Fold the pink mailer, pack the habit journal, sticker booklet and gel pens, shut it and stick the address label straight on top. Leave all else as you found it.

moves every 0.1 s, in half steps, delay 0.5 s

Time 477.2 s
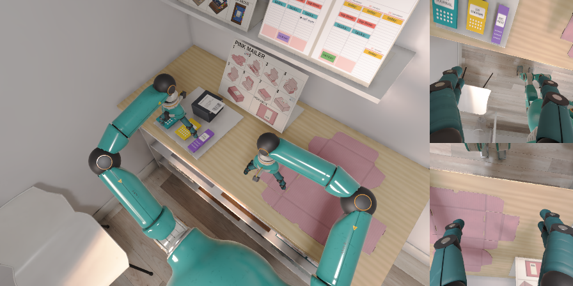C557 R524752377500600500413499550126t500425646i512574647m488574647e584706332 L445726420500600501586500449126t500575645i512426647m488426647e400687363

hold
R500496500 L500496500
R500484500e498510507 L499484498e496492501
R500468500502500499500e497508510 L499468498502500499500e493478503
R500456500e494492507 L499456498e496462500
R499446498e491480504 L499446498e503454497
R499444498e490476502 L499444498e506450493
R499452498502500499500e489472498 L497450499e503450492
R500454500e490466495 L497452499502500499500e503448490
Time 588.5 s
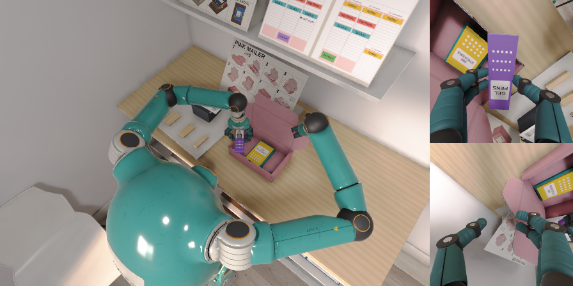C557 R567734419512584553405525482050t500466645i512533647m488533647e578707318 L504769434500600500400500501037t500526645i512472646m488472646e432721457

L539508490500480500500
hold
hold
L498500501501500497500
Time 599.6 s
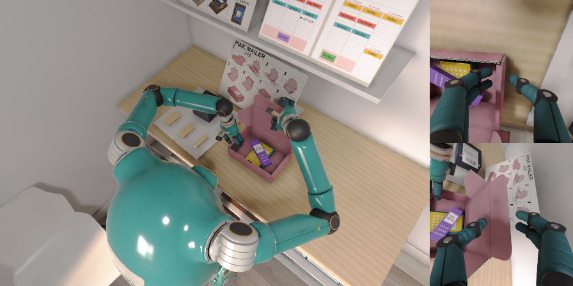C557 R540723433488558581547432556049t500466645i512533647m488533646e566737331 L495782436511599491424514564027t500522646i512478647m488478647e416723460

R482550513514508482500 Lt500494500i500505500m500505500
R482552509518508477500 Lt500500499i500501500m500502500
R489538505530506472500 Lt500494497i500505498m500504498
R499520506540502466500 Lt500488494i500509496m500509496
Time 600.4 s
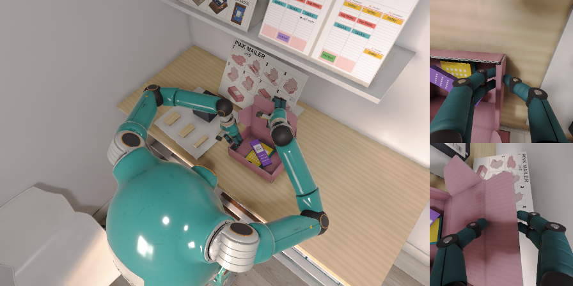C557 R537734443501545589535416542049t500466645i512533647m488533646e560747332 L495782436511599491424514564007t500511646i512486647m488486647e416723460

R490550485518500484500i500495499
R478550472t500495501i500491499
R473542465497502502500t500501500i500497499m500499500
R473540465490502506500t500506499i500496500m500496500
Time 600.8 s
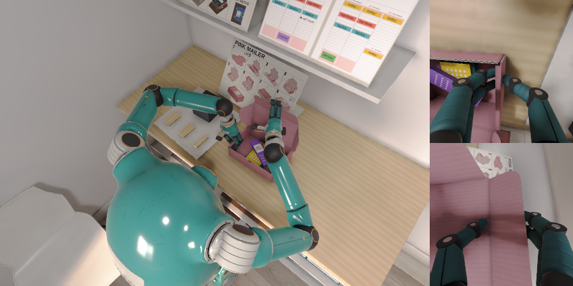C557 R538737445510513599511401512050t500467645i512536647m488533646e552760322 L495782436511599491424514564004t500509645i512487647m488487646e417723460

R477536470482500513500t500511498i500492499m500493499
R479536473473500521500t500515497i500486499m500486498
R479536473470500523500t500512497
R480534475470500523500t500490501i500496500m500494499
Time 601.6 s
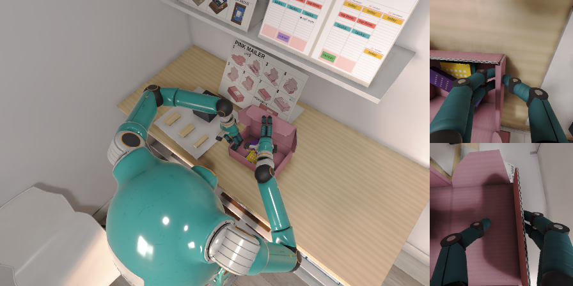C557 R529750435510508599507401507044t500476644i512536646m488538647e540773309 L495782436511599491424514564004t500509645i512487647m488488646e417724460

Rm500478498
Rm500476497
Rm500474497
Rm500472496
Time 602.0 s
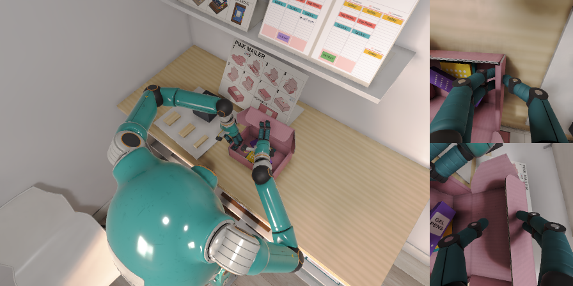C557 R526754432509521597517403519054t500467645i512533646m488545647e541772309 L495782436511599491424514564004t500509645i512487647m488488646e417724460

Rm500477496
hold
Rm500490498
R503502501495500503500m500495499 Lt500489495i500510496m500509496
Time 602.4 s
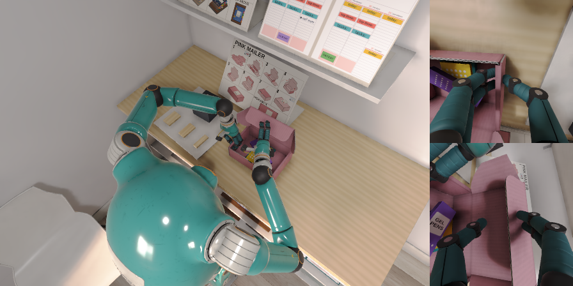C557 R526754432508521598517403519054t500466646i512533646m488541647e541772309 L495782436511599491424514564004t500509645i512487647m488488646e417724460

R497480488487498510500m500498500e529478513 Lt500496499i500504499m500504499
R492454476478496518500m500501500e551458525 Lt500501500i500499500m500499500
R506434468468494527500m500503501e570434541 Lt500502500i500498500m500498500
R527426464457494536500m500505501 L500498500t500503500i500497500m500497500
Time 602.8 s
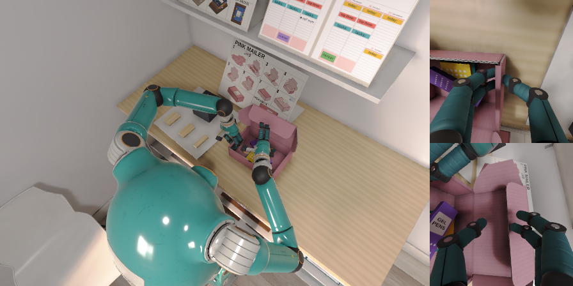C557 R526755432508521597517403520045t500466646i512533646m488522645e541772309 L495782436511599491424514564004t500509645i512487647m488488646e417724460

R552432458450496541500m500506501 L502472499500498500500t500504499i500496499m500496499
R572440453448498542500m500507501 L502440499499494498500t500513500i500490500m500490500
R584454450453496541500m500507501 L479436515489478493500t500520500i500482500m500482500
R588470452460494539500 L455446537475460487500t500518500i500486500m500485500
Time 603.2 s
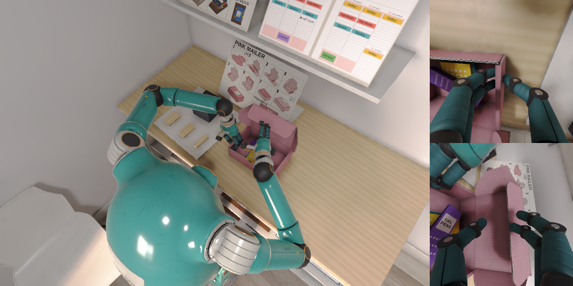C557 R525749428504532595525408530045t500466646i512533646m488522645e546768311 L495782436511599491424514564008t500511646i512486647m488486647e416723460

R592494459471488537500 L447458552464448484500m500491500
R595514467484482536500 L455464556460444485500t500505500
R594534477490480537500 L468470558457442487500e413484488
R585546489492480536500 L479470558454442486500
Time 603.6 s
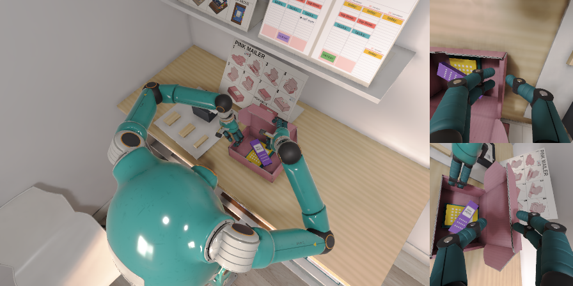C557 R537735418487562577548436559048t500466646i512533646m488529646e563749318 L495774436512599490422516561023t500519645i512479647m488479647e416721460

R562566513492482536500 L496470559451446490500
R537582533492484533500 L514470560450452491500
R516564530494488520500 L538468561445456492500
R506526513497496507500 L557466561442458494500
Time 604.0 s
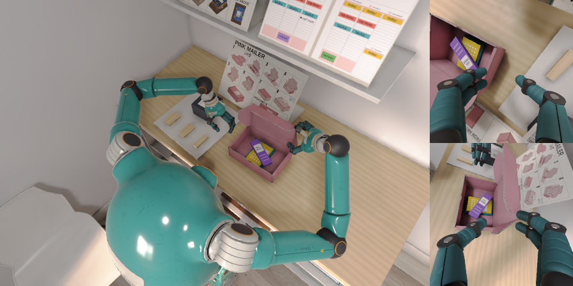C557 R557736409462568563555462574050t500466646i512533646m488532647e569740314 L485765447530592473409536520049t500534645i512467647m488468647e396717461

L569474539445458499500
L574486513452460506500
L552496501469474507500
L522500501489490505500
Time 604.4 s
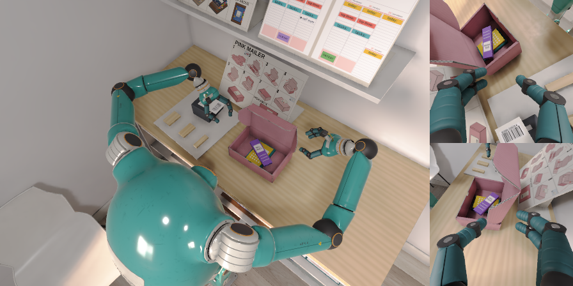C557 R568750412437558552551481584050t500466646i512533646m488532647e568741320 L486757459550575458414540470049t500534645i512467647m488468647e386716459

L503502501
hold
R500502500
hold
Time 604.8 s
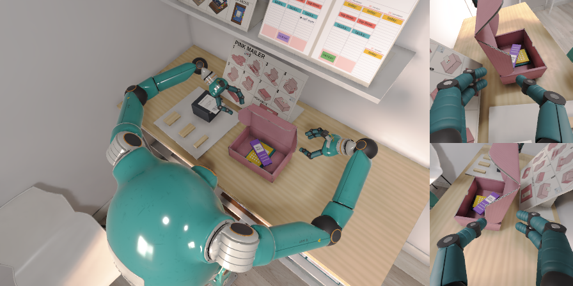C557 R568751413436557551551481584050t500466646i512533646m488532647e567741323 L501752465563558449428520434049t500534645i512467647m488467647e398723460

R495500508 L508498497
R484496524502498499500 L529492489502502499500
R474496537 L544490480
R469498538502498499500 L542494476503502498500e529496501
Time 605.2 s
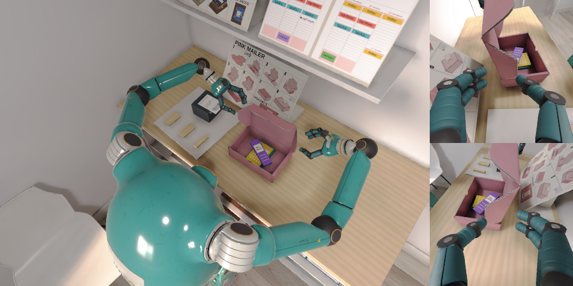C557 R568751413436558551551481584050t500466646i512533646m488532647e567741323 L503752466564557449429518432049t500534645i512467647m488467647e400723460

R467498530503498498500 L535496473502504496500e522496501
R466498526505498497500 L532498473502504496500
R458502516507492496500 L526502463506506494500i500498501
R446508501516482488500t500505499i500503503 L511506446515516486500t500498500i500496503
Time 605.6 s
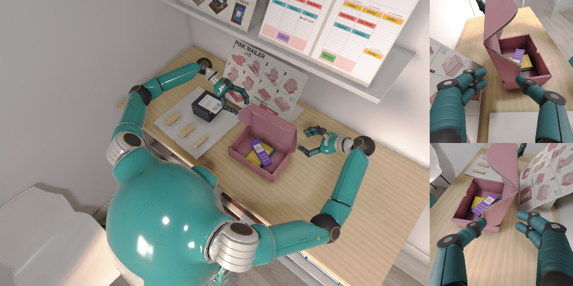C557 R566751416436558551550481584050t500466646i512533646m488533647e567740325 L507751464564557449429519433049t500534645i512467647m488467647e402723460

R437514485524474482500t500509499 L498512433523526481500t500491499i500498504m500505499
R458518463527474479500t500506499 L477518448530526479500t500494499i500505500m500506499
R464522461528474478500t500504500 L475524452528528478500t500494499i500506500m500506499
R467530466528474478500 L475532456527528479500t500496499i500506499
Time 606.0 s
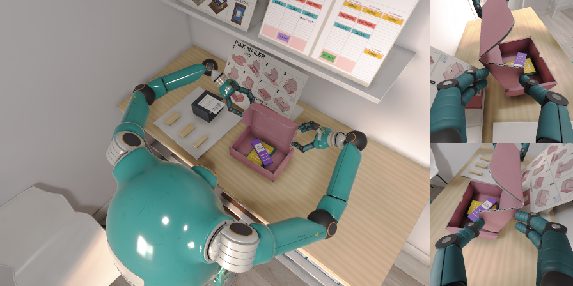C557 R562750421438558552550478584053t500461646i512529643m488533647e565741328 L512750461564558450429522434053t500540646i512473643m488467647e406722460

R470536471525476480500 L476538461528526480500
R472540475524476482500t500501500 L478544464526524481500t500500499i500503500m500499500
R475544478524478482500t500500501i500498499 L483546468524522482500t500502500i500503500m500498500
R479544482522480482500t500499500i500495499 L487546475523522484500t500504501i500496501m500493501
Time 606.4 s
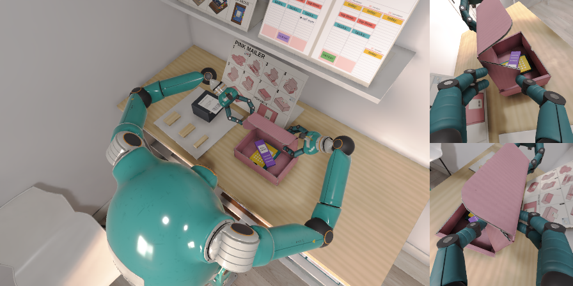C557 R551753417437558552531458585049t500467645i512534647m488533647e563747323 L510753449565557449424543451045t500532645i512470646m488472646e401726459

R484536486517482485500i500492499 L491536482519518486500i500495501m500494501
R491522494i500490499 L495520492i500494502
Ri500489499 Li500496501
Ri500488499 L500502500i500497501
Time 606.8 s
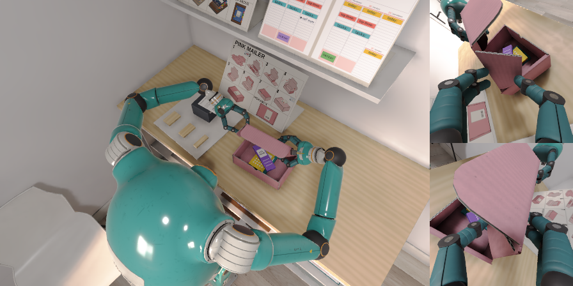C557 R545761411436557552508438578050t500468645i512538647m488533647e559754315 L505761442564557449425561475041t500531644i512471645m488473646e395731457

Ri500487499
R504504500i500486499 L500500504
R513498502i500485499 L497496514e499488506
R524490497494502501500i500484499 L496486519496494505500
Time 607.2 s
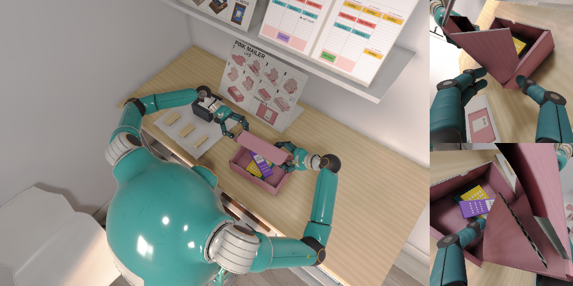C557 R542766408436557552496430571053t500466645i512539647m488533647e557758311 L504766439564557448429570489050t500534645i512467646m488468647e393736454

R535476488486506508500i500485498 L496470517483480515500i500501500
R539466480479510515500 L498460508472468522500
R537460477474516519500 L499456503465462527500i500502499
R531458478470522521500t500503500i500497500 L501458502461462529500
R527458479467526523500i500501500 L501462502460464530500
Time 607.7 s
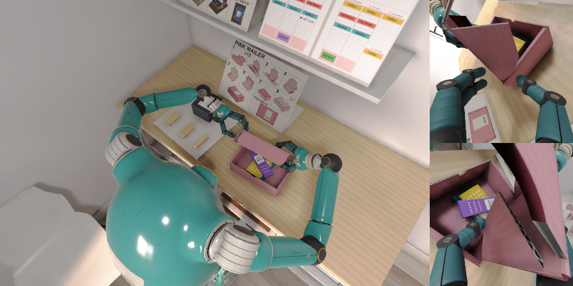C557 R544766409436557551496431572051t500465646i512535647m488533647e557758312 L503766440564557449429569488051t500534645i512465647m488467647e393735455

R520466483472522520500t500503500i500502500 L501470502465470524500
R511482491485512510500i500504500 L500484500481484514500
Ri500504500
Ri500505501
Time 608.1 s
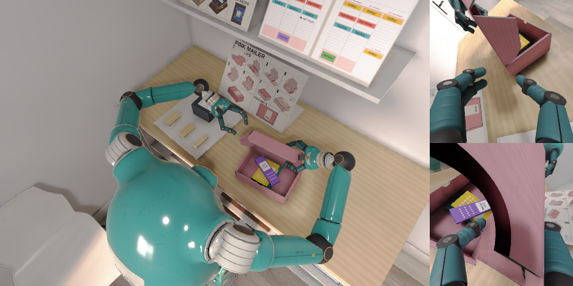C557 R551758404434557548511444582046t500465646i512524645m488533647e561753312 L503757442566558452425550458050t500534645i512467647m488467647e391728457

Ri500505501
Rt500501499
L500500500
hold
